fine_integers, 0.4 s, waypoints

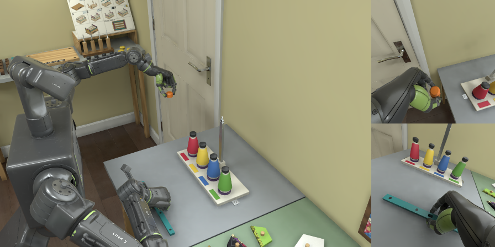R 327 -13 15, -6 33 -94, 99 17 0, 5, tips 15 31 124, 16 60 125, 7 44 72, -10 40 64, -21 39 58. L 498 436 214, 11 -45 -89, -96 -26 1, 14, tips 16 -27 124, 15 -68 125, 7 -44 68, -10 -42 60, -21 -40 54. Base. Camera 196 -945 978, 22 81 -55, 96 -28 -3
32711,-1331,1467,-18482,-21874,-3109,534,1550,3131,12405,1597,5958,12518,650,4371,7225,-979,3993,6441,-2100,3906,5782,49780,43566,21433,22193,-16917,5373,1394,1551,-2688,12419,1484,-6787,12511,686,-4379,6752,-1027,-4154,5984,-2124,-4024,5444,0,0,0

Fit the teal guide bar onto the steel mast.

33426,-1135,3863,-18493,-21911,-3198,0,1553,3811,12238,1669,5453,12395,652,4372,6846,-976,3987,6057,-2030,3908,5403,49781,43561,21444,22195,-16918,5368,0,1568,-3164,12323,1535,-6305,12420,684,-4388,6776,-1037,-4196,5925,-2079,-4025,5404,9,11,3
